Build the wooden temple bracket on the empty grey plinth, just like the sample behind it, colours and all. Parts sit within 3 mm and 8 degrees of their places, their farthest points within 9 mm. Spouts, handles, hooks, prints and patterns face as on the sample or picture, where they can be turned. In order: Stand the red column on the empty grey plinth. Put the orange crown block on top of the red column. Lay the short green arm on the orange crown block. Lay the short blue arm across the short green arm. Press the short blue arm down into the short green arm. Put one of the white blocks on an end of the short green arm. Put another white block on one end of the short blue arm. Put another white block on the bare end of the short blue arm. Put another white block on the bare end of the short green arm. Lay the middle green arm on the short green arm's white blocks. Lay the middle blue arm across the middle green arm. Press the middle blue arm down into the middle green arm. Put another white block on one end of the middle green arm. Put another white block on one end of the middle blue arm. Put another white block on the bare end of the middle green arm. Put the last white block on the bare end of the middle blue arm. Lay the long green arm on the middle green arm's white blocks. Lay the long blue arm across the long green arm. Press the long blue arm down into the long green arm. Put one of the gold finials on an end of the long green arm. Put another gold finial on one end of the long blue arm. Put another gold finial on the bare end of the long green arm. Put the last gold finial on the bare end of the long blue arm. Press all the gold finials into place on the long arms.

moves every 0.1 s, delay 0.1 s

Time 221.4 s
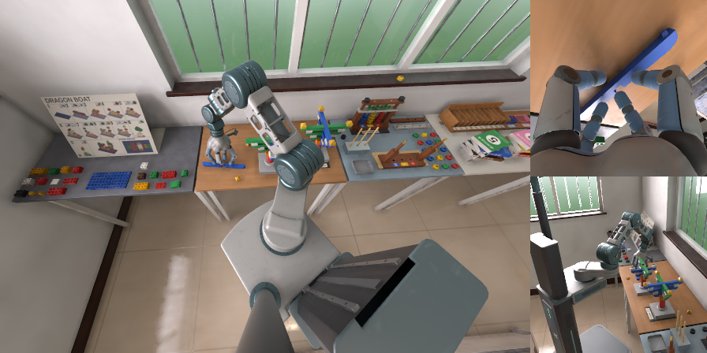C561 R444687375498595470493470405024t500461658i540500657m500504653r460500658e484574363 E464561

R500504499
R500504498502500500500
R500503498504500500500e502499493
R500503496507500499500
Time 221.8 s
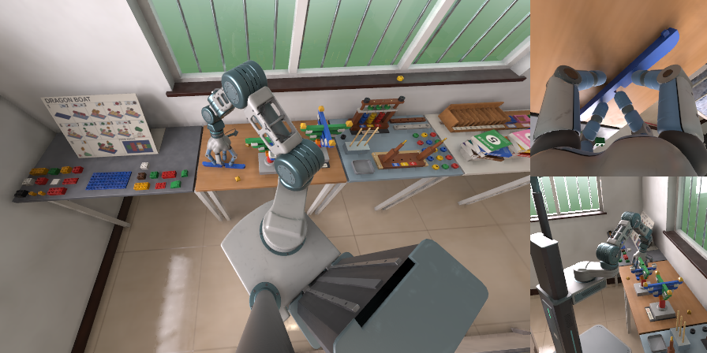C561 R444687375498596473494473404024t500461658i540500657m500504653r461500657e485573362 E464561

R500502495510500499500
R500502493514500499500
R500502492516500499500
R500502491516500498500
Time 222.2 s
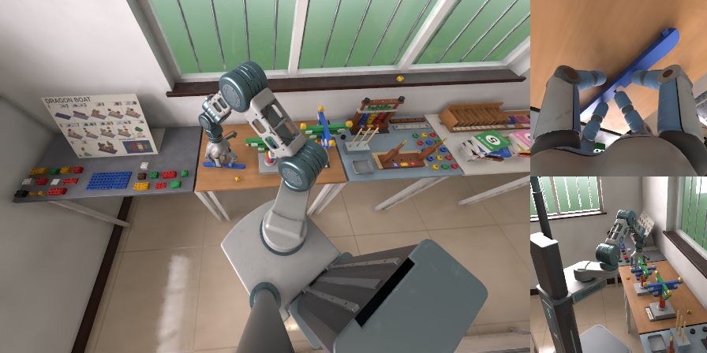C561 R444688374499600491493491401024t500461658i540500657m500504653r461500657e484568353 E464561

R500502492517500498500
R500502492517500498500
R500502492517500499500
R500502493517500499500
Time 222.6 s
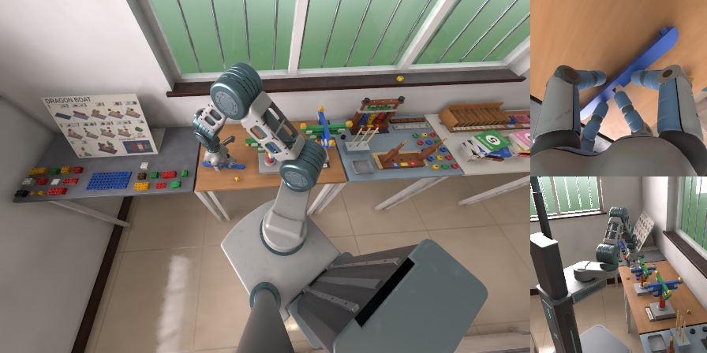C561 R444688371501599515493515401024t500461658i539500657m500503653r461500657e481565342 E464561

R500503493517500498500
R500503493517500498500
R500504493517500499500
R500504493517500499500
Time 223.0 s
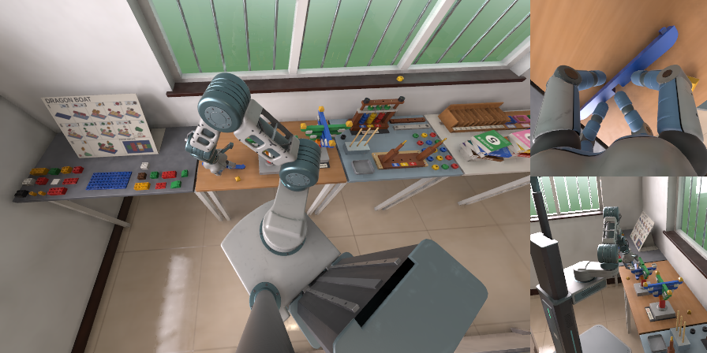C561 R443688369502592538493538408024t500461658i539500657m500503653r461500658e474566331 E464561

R500504494517500498500
R500504494516500498500
R500504495515500499500e482520473
R500504496513500499500e485520476
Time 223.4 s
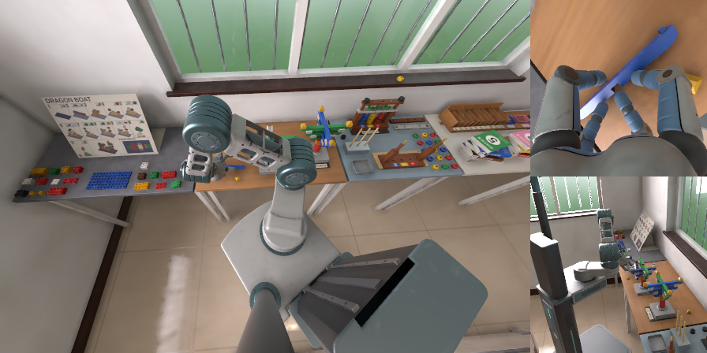C561 R443689367504581558494558419024t500461658i540500657m500503653r461500658e465572320 E464561

R500503497510500499500
R500502499506500500500
hold
hold
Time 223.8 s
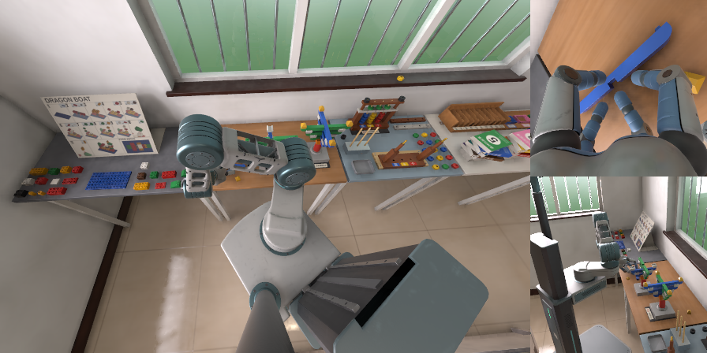C561 R443689367505575566494566425024t500461658i540500657m500503653r461500658e462576315 E464561

hold
R500494499t500506500i495500500m500518504r506500500
R500489498t500512500i489500500r512500500
R500487497t500512500i489500501r513500500
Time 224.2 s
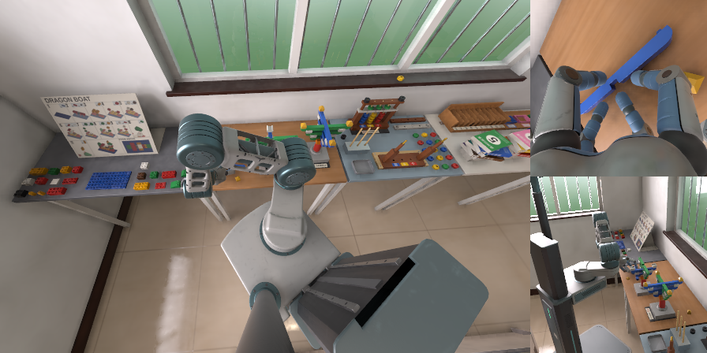C561 R443687366505575566494566425029t500466658i536500657m500515656r465500658e463574315 E464561

R500488498499501500500t500512500i489500501r513500500
R500492502494505501500t500506500i490500500r506500500
R500498506489509502500t500505500i494500500r505500500
R500500508486511503500t500502499i496500498m500498499r504500498
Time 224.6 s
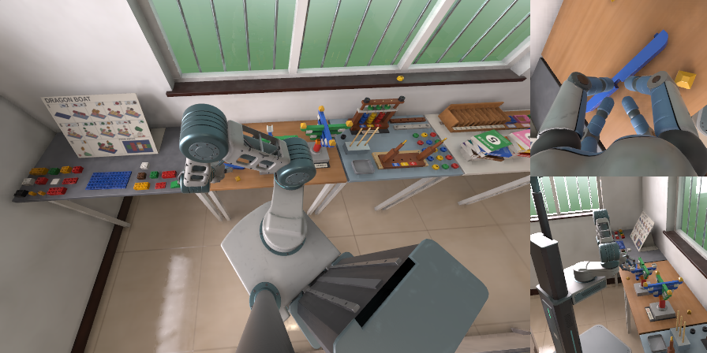C561 R443684367508580559488560421025t500477658i524500658m500521657r476500658e467569319 E464561

R500500507485511503500t500505498i493500497m500493498r509500497
R501499507485511503500t500501500i499500500m500501501r501500500
R500500507485512503500t500499501i500500501m500502501
R500500508485512503500t500498501
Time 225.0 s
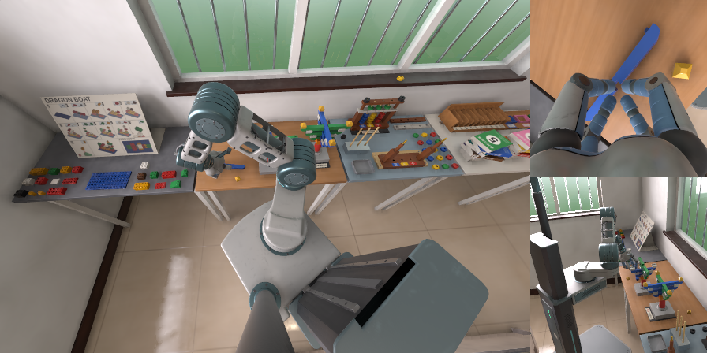C561 R444684369512591539472541413021t500479657i521500657m500520657r480500657e472566330 E464561

R500500508485511503500
R501500507485511503500
R501501507485511503500
R501501508485511503500
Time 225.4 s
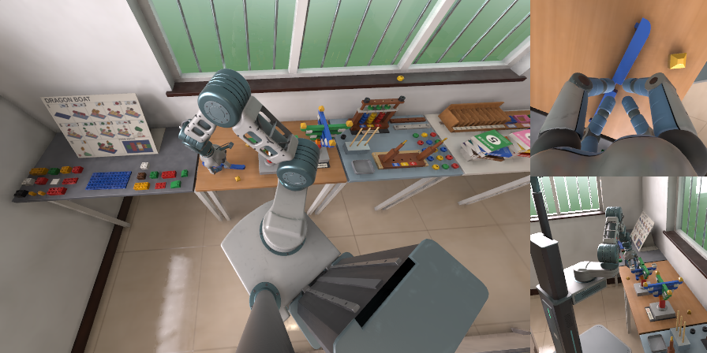C561 R444685371513598516456520412024t500478658i522500657m500521657r479500657e476565340 E464561

R501501508485512503500
R501501507485512503500
R501501507485511503500
R501501508485511503500
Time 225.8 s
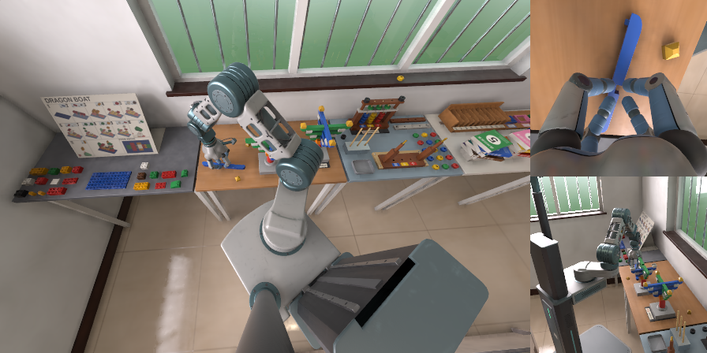C561 R444685374509599493441500419024t500478658i522500657m500521657r479500657e480568351 E464561

R501501508485512503500
R501501507485512503500
R501501507485511504500
R501502507485511504500
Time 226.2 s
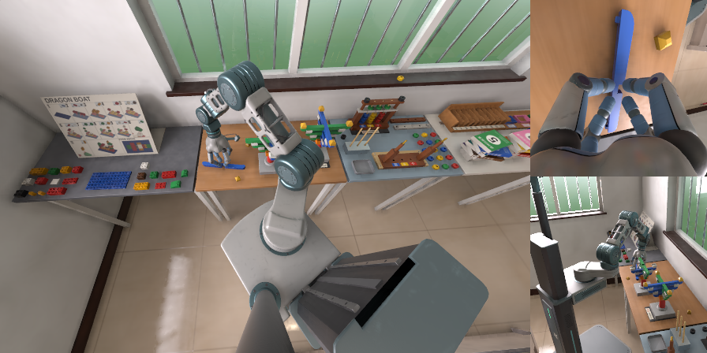C561 R444685376502596471429481432024t500478658i522500657m500521657r479500657e483574363 E464561

R502502506486510503500
R501505504491506502500
R500507501
R500506499
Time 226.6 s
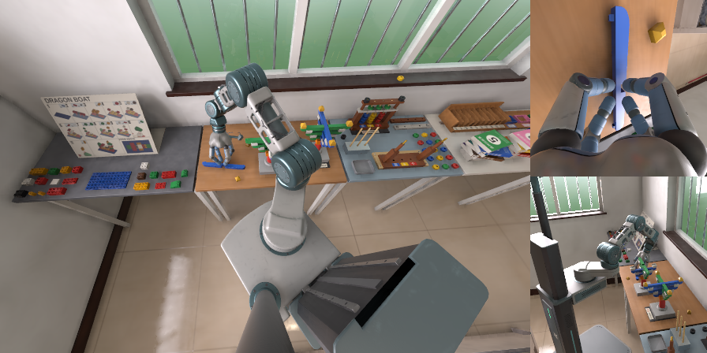C561 R444687378496591458424470442024t500478658i522500657m500521657r479500657e485579370 E464561

hold
hold
hold
R500501500501501499500
R500502499502501499500
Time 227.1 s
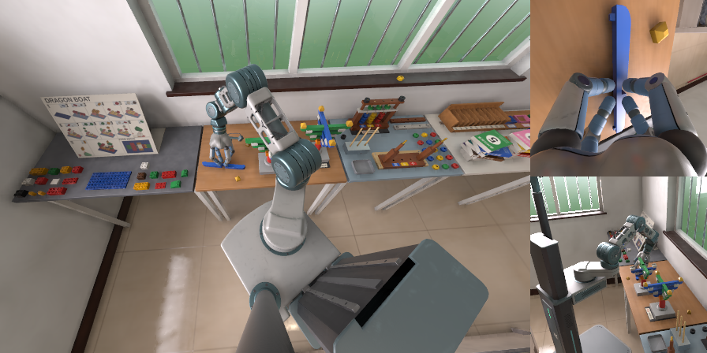C561 R444688378496591459423471443024t500478658i522500657m500521657r479500657e484579370 E464561

R499502498
R500502497
R500502498
R500502499
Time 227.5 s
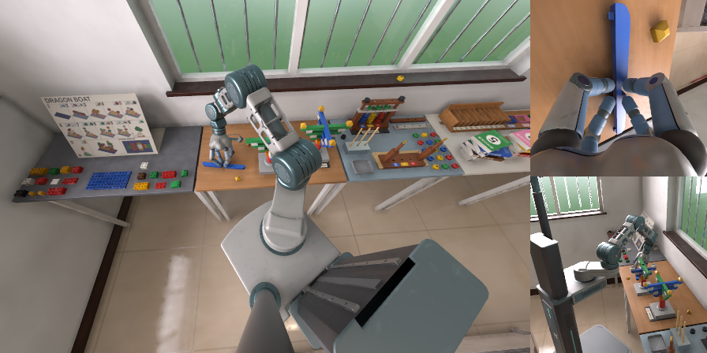C561 R444689377496592460423472443024t500478658i521500657m500521657r479500657e484579369 E464561

R500503499
R500503499501500500500e502502498
R500502497504500499500e503497491
R500501496508500499500
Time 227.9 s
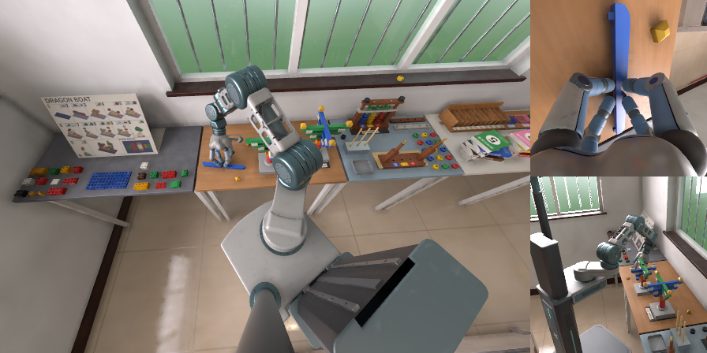C561 R444689377496593462423473442023t500478658i521500657m500521657r479500657e485579368 E464561

R500501495511500499500m500501501
R500501494513500498500
R499501494514500498500
R500502494513500498500
